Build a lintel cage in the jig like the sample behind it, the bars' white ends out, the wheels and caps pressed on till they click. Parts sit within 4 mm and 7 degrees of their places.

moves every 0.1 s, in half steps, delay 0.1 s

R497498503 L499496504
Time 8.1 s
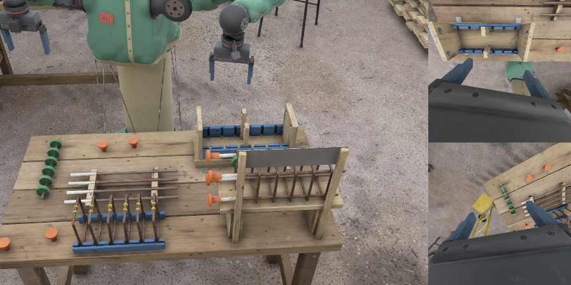C543 R354688561500600500599500486110e246652623 L514709555500600500401500514110e586652660

L499496504 B500503502
B501510508
B502520516
B502530523
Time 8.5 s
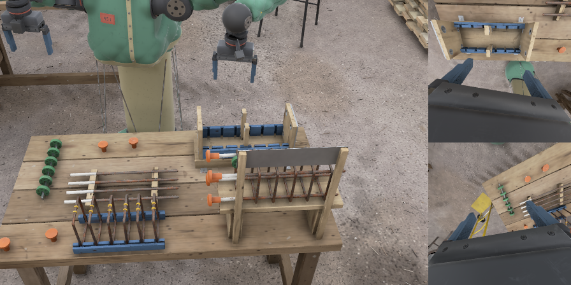C543 R358688560500600500599500488110e249652621 L519709557500600500401500513110e589652662

B502538529
B502543534
R501496504 B503548538
B503550539
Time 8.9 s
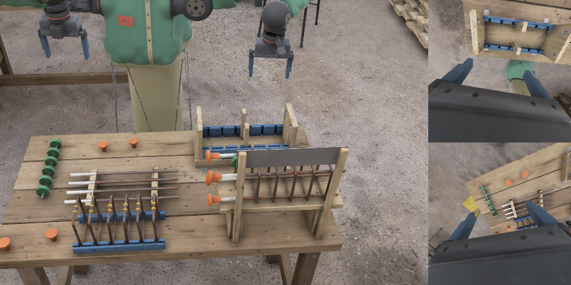C543 R391688553500600500600500497110e273652605 L551710565500600500400500503110e608652675

B502550539
B502546536
B502540532
B502533527
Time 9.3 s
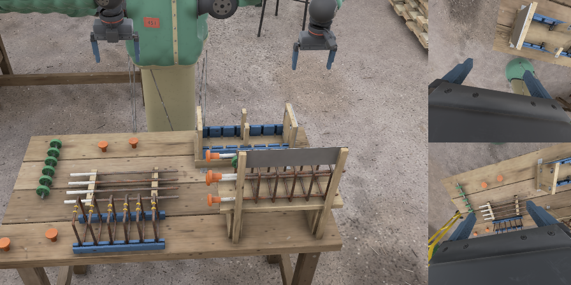C543 R430688549499600500600501508110e306652587 L588710579499600500400499492110e631652694

B502523519
B501515512
hold
hold
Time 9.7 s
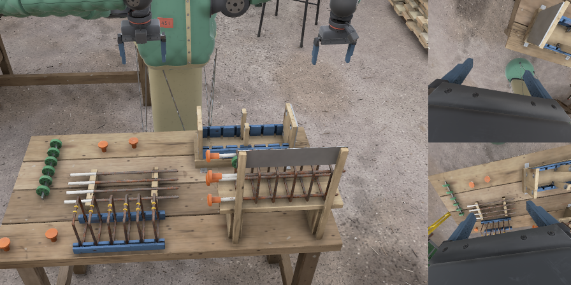C543 R446688548500600500599500513110e324653580 L602709586500600500401500487110e643651706

hold
hold
hold
hold
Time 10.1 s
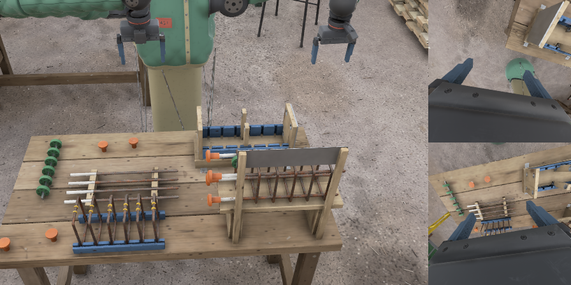C543 R446688548500600500599500513110e325652579 L602709586500600500401500487110e643651706

hold
hold
R495498501 E499500
E485499
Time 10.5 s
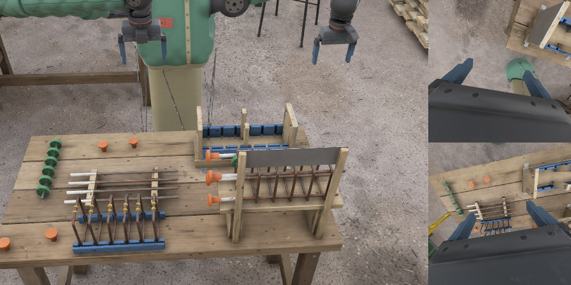C543 R446688548500600500599500513110e325652579 L602709586500600500401500487110e643652706

E458498
L501498503 E426497
E403496
E400496
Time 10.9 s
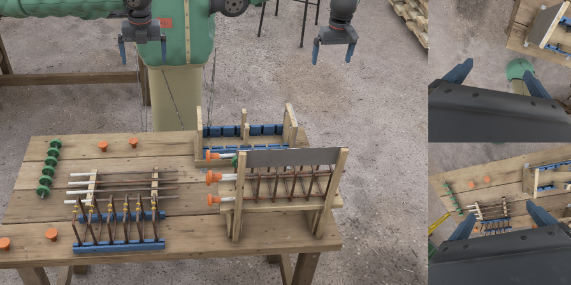C543 R446688548500600500599500513110e325652579 L602709586500600500401500487110e643652706

E418497
hold
hold
hold
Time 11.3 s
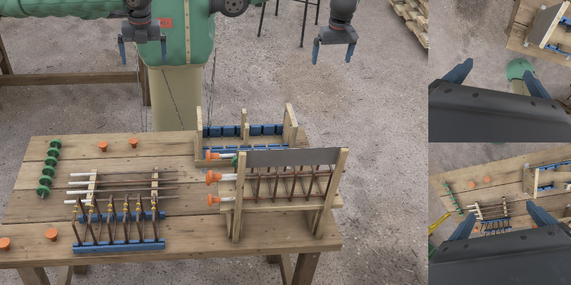C543 R446688548500600500599500513110e325652579 L602709586500600500401500487110e643652706

hold
hold
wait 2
R500508488500500500460 L510496506
R501520470500500500460 L526494507
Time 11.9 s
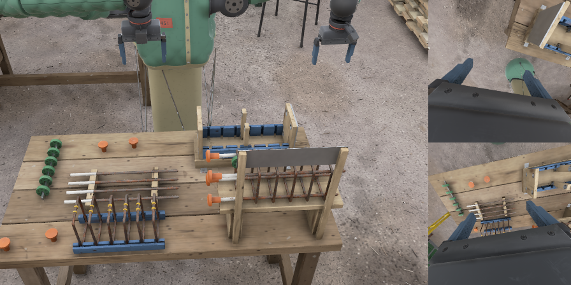C543 R446688548500600500599500513110e325652579 L602709586500600500401500487110e643652706

R505532452500500500460 L546494509
R507542436500502500500e525524473 L560494513
R508552422500502500460e529528469 L566492515
R508556416498502500462e533532467 L560492515
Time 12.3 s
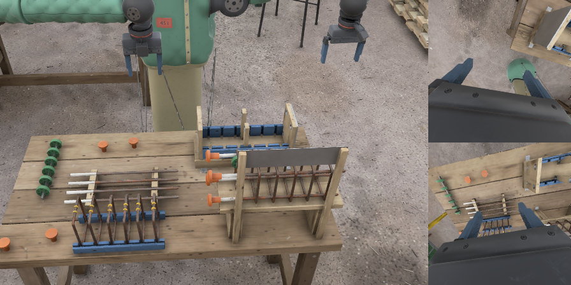C543 R448695538500600501599500512070e328656575 L612709588500600500401500487110e645659710

R508556414e533534467 L542492511
R506558414e539536465 L524494510
R506558412498502498500e543534465 L512492508
R508558412 L504496506
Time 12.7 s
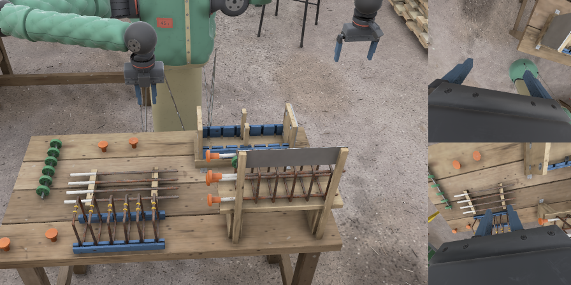C543 R450708518499600501599501512032e335663569 L622708589499600500401499487110e647665713

R510560410498502500500
R512558410498502500500
R512558412e559536465
R508558412498502500500e561534467
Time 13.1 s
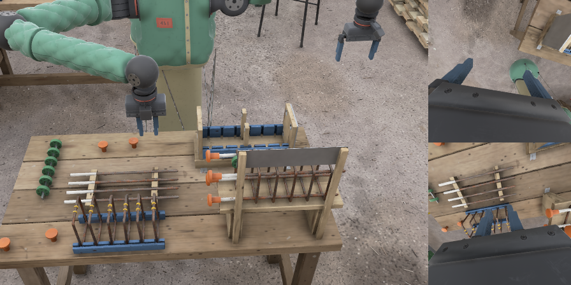C543 R453722498500600501600500510032e344670562 L623708589500600500401500487110e647665714

R508556414e565538467
R508558414498502498500e569542467
R508554420
R507552428498502500500
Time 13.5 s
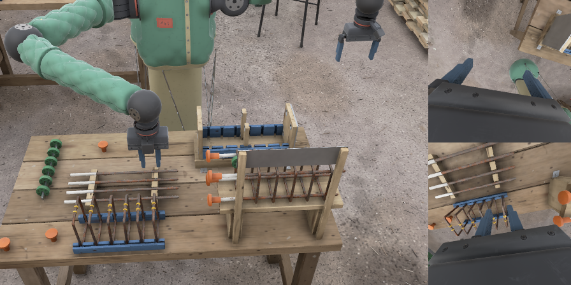C543 R455735478500600501600500509032e355677557 L623708589500600500401500487110e647665714

R505546442
R503540452
R501526468
R500516480
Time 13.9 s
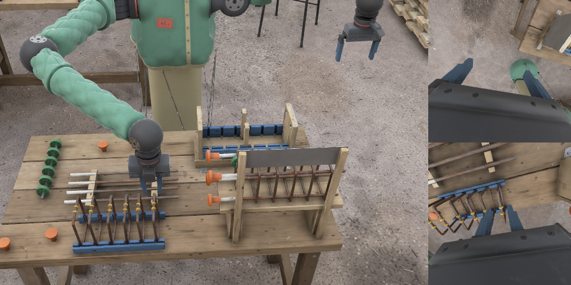C543 R457746464500600501600500508032e365684552 L623708589500600500401500487110e647665714

R498506490
R498500498
hold
R498498502
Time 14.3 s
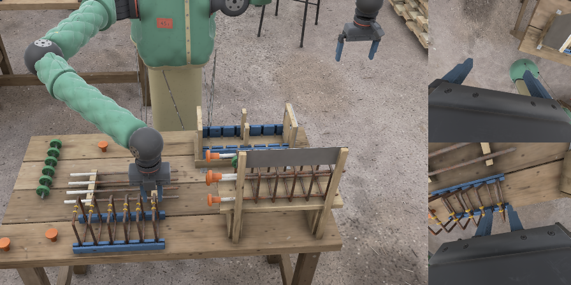C543 R457749461500600500600500508032e367686552 L623708589500600500401500487110e647665714

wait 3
R498496502
L498494506
R498494504 L498492508
L498494508
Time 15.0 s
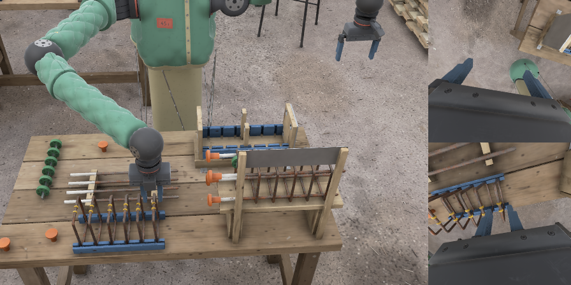C543 R457749461500600500600500508032e367686552 L623708590500600500401500487110e647665714

hold
R496496502
hold
hold
R498506502500500498500
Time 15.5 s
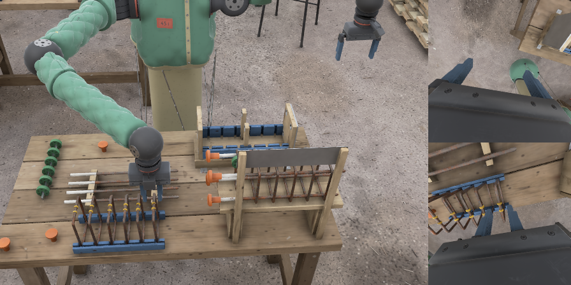C543 R457749461500600500600500508032e367686552 L623707590500600500401500487110e647665714

R498518500 L498496506
R498530498500500498500
R500534498500500496500
R498528498
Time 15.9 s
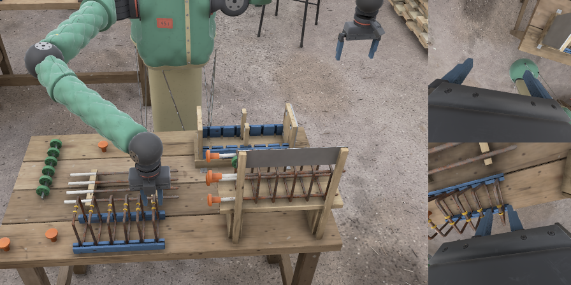C543 R457754461501600500600499508032e367688551 L623707590500600500401500487110e647665715

R496520500
R498510502
R498504502
R498500500500500498468
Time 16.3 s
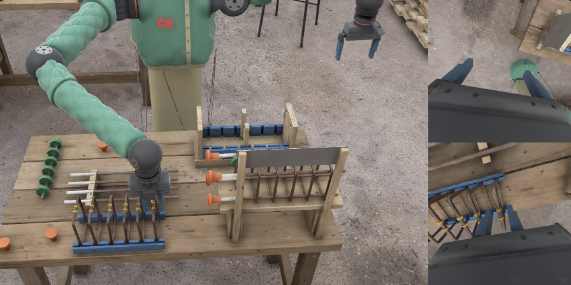C543 R457758460502600500600498508032e367691551 L623707590500600500401500487110e647666715

hold
R498496502500500500500
hold
hold
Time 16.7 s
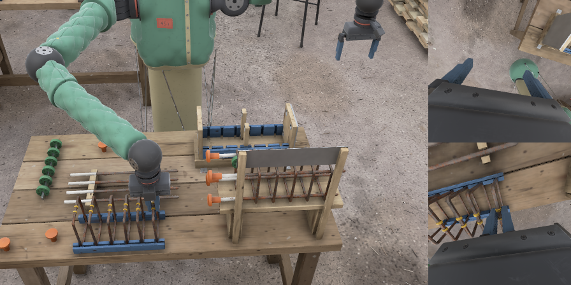C543 R457758460503600500600497508011e367692551 L623707590500600500401500487110e647665715

hold
hold
R496484502
R496466502
R498446506e518478498
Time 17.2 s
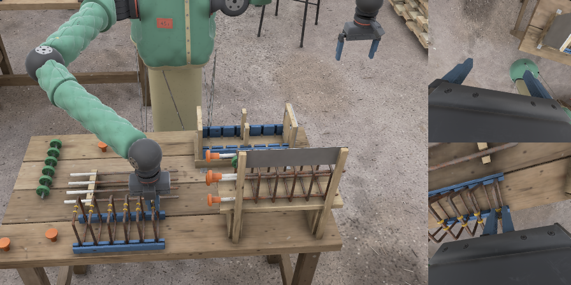C543 R457757460503600500600497508011e367691551 L623707590500600500401500487110e647666715

R500432514
R505426530
R509428550
R511432568
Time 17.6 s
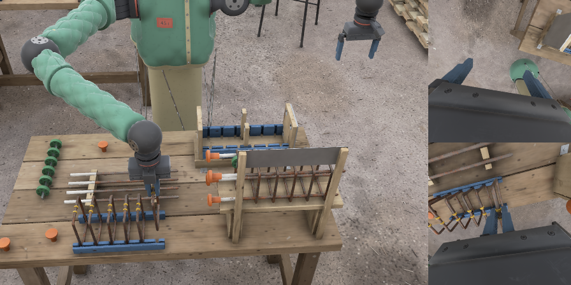C543 R458743465503600500600497508011e365684552 L623707590500600500401500487110e647665715

R516438580
R518440590500500502500
R518444594e488468510
R518444596e488470510
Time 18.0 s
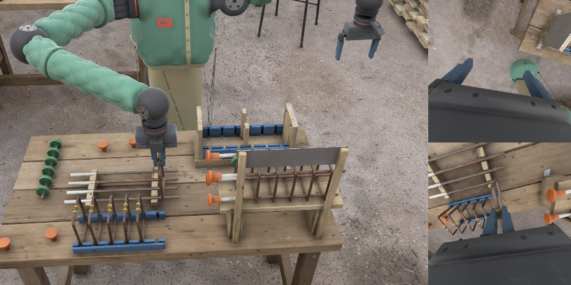C543 R462730482501600499600499508011e358676556 L623707590500600500401500487110e647665715

R520446596e490472510
R522448594e498472508
R524448596e504472506
R534452589502500502500
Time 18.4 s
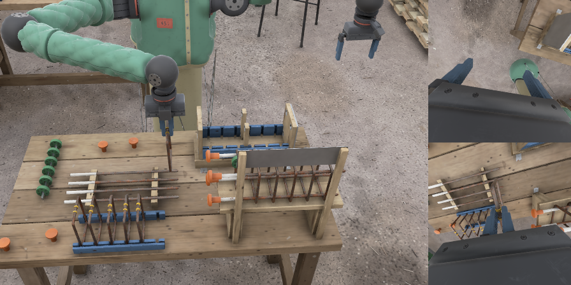C543 R467719503501600499600499508011e353668559 L623707590500600500401500487110e647665715

R546454587
R562464579
R571472571
R585480560e576480485
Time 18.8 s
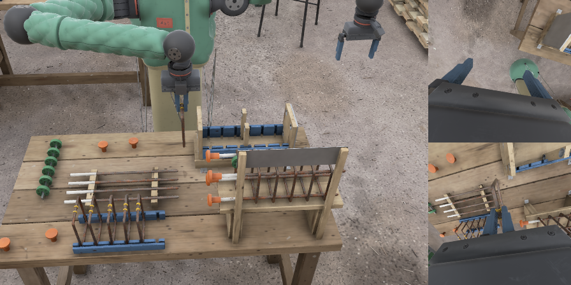C543 R479711521500600500600500508011e356662560 L623707590500600500401500487110e647665714

R589486550
R593492546
R599494544
R599496540e604496486
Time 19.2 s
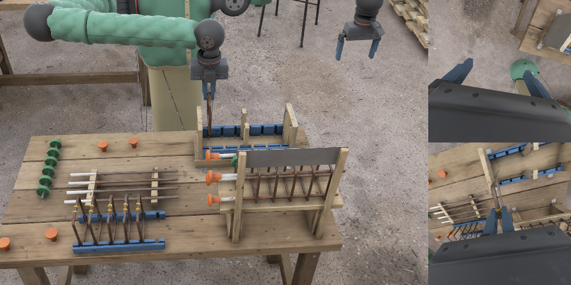C543 R499709531500600500600500508011e372658557 L623707590500600500401500487110e647665714

R597496538e604492492
R597496538 L496496504
R597496540
R597494540
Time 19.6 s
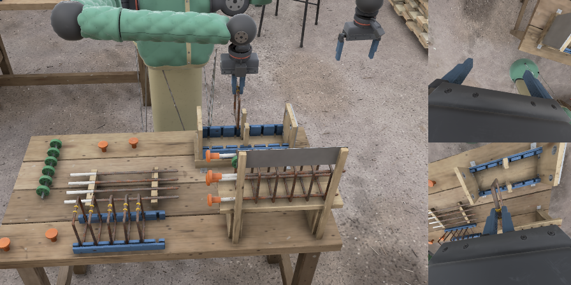C543 R522709540500600500600500508011e393656556 L623707590500600500401500487110e647665714

R597494538e608500506
R599496540
R597498540
R585514534
